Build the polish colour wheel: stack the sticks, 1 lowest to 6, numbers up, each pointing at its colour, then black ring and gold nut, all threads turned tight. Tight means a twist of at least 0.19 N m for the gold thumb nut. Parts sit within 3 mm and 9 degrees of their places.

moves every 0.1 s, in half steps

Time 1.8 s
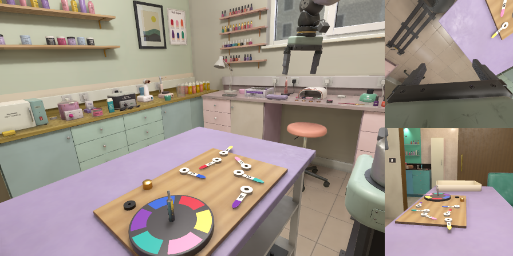C517 R600518461493600506402494479110e643444377

hold
R494504497
R485508493e504502506
R467518485498504500500e509506513
R446530476496510502500e503504518
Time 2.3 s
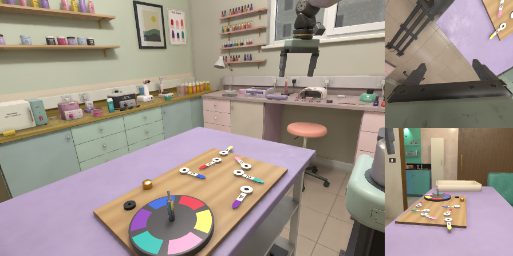C517 R596520459493600505402494481110e644445379

R425542468494518504500e486502519
R412552461491528507460e476500526
R406556458487536507460e466500531
R406556456487538507464
R404554456487538507500e455502534
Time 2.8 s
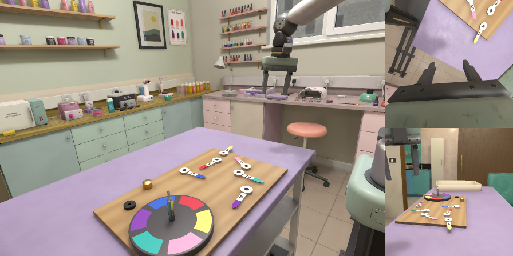C517 R570536447487599498402488512049e636445386

R408552460485536507500e453506538
R408554460484536505500e449508540
R410552459484536503500e449512542
R408552458484536503500e447516543
R406556458484536503500e444520545
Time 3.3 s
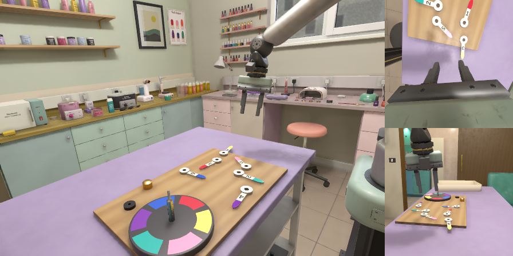C517 R545551436481597488413489547044e623448398

R406558458482538503500e442526551
R408560458482538502500
R414564459482534502500e449542564
R420568461484530501500e449548564
R433568467488524501500e455550558
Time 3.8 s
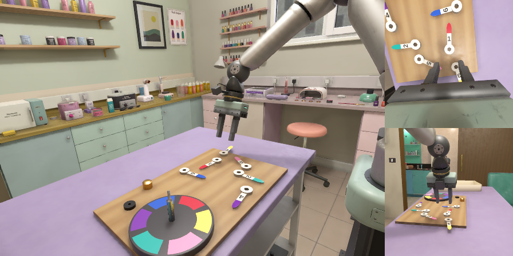C517 R521569425475595479432498574044e607458414

R449562472492514501500e459544544
R470548482496508500500e468530527
R485532491
R494520495
hold
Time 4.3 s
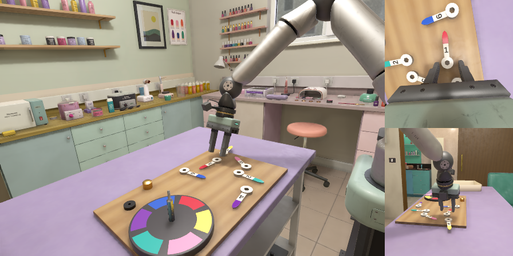C517 R515579421474594478436500577044e599466421

hold
hold
R502506496500498500500
R503512492
R501520492e497510510
R496524494e496518518
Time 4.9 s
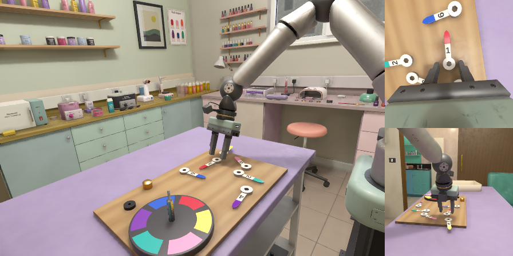C517 R515581420474594478436500576044e598467422

R494518497e495516514
R496510496
hold
hold
R502500502500500500479
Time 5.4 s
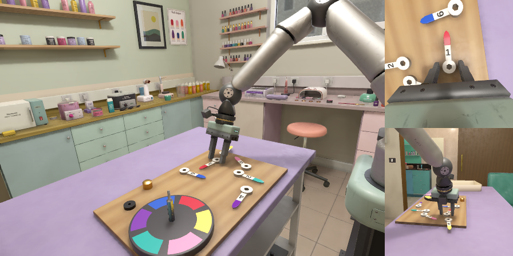C517 R514584419474594478436500577044e597469424

hold
R500500500
hold
R500500500500500500492
R500500500
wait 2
R500488500
R498472496500502500500
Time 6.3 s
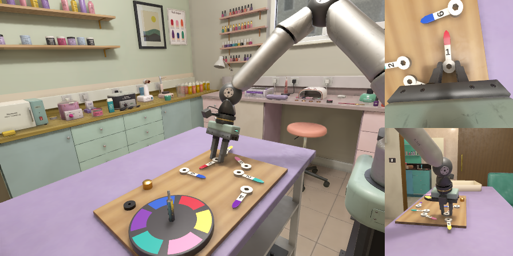C517 R514583419474594478436500577028e598469424

R490456477500510500500
R480446457500524500500
R476452448500544500500
R475466446500560500500e479446415
R476478448500568500500e475456416
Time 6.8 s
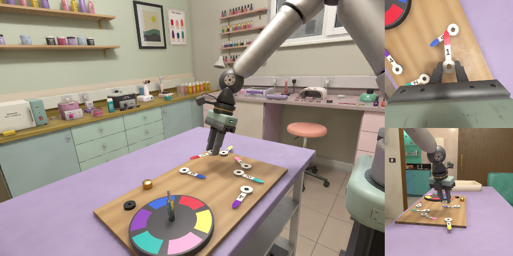C517 R509571409469594487463500593028e596457408

R476482448500570500500e471464418
R478486450500570500500e467470416
R478486450500570500500e467476416
R478488452500568500500e470484426
R478488454500566500500e471492444
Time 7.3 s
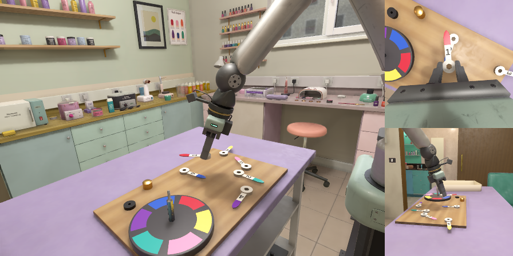C517 R503567395468594509527500596028e588449386

R478488452500566500500e471500460
R480488450500570500500e468506473
R480490448500572500500e463514487
R478490448500572500500e456520500
R478488448500570502500e451526508
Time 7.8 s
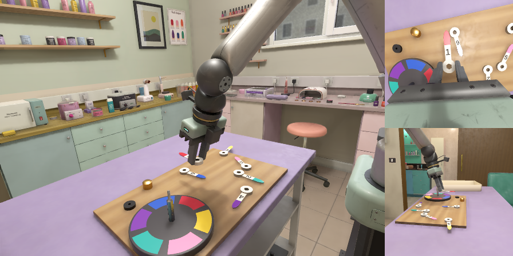C517 R497564381480594528580499560028e578452380

R480488448500570502500e447532514
R480490448498572500500e441542517
R478490448498570500500e437548517
R480490448500570500500e437552515
R480490448500570500500e438552505
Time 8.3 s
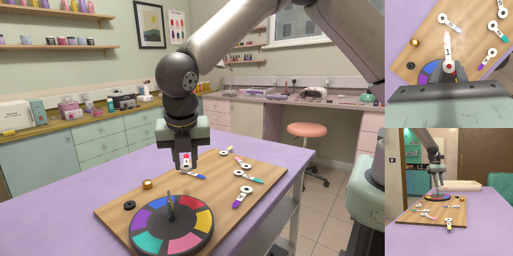C517 R492561368499594534600500504028e561463384

R480492448500568500500e445544485
R479492446500566500500
R477494442500554500500
R475496442500540500500
R482502457500524500500
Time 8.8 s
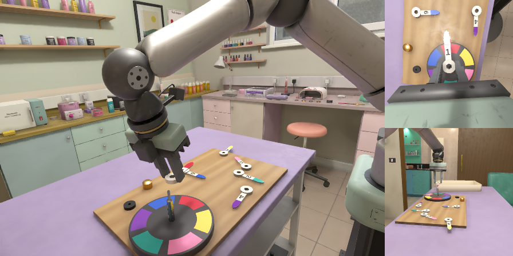C517 R485559351519594528584500446028e548474376

R490510475
R495510490
hold
hold
R500508502
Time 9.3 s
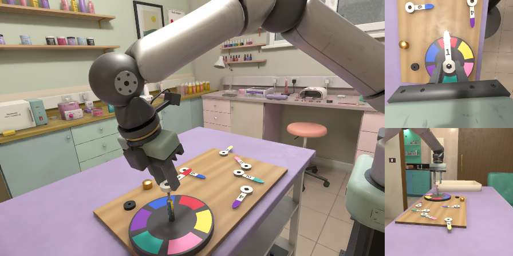C517 R484560347520594527582500442028e546476374

R500520502
R500530502
R500532500
R500532500
R500530500
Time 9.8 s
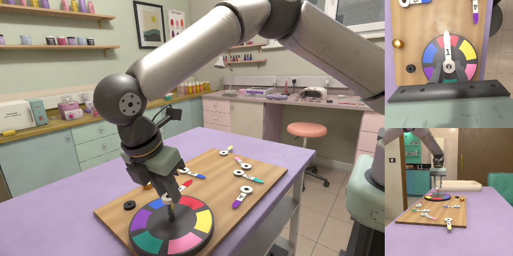C517 R484568348520594527582500442028e544479375

R500536500
R500544500
R500546500
R500540500
R500528500
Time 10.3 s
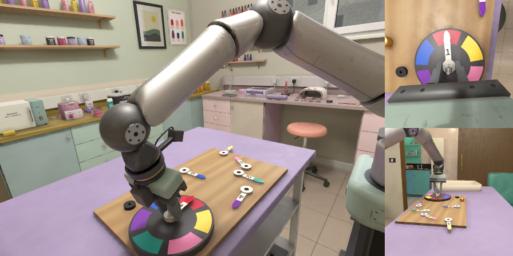C517 R484579348520594527582499442028e541484375

R500514500
hold
hold
R500500500500500500516
hold
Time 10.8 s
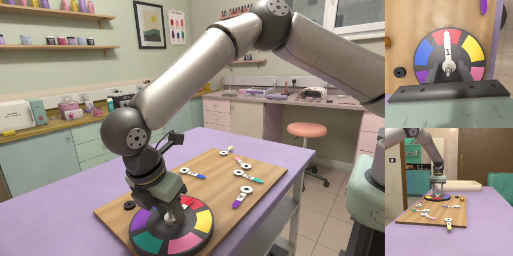C517 R484580348520594528582500442044e540485375

hold
hold
R500498500
R502488502
R505478508500496500500
R516470523496482498500
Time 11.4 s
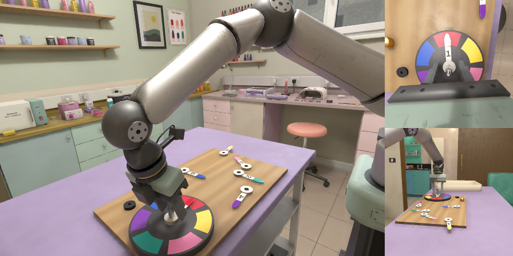C517 R485577349519594528584499445044e541483376

R525468536493464493500
R527474538491450489500
R523486532489438487500e528486548
R521490530487434487500e523498558
R520490528489434487500e523498554
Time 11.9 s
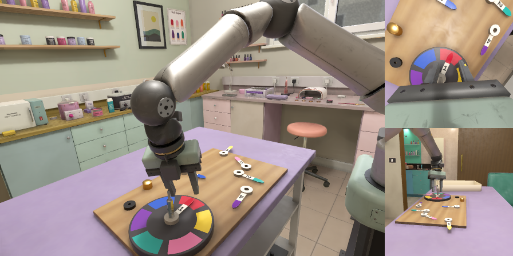C517 R491572357515595527599488490044e549478388

R520492526491434487500e524494542
R520494524491432487500
R520494526491432489500
R520494526491434489500
R520494526493434487500
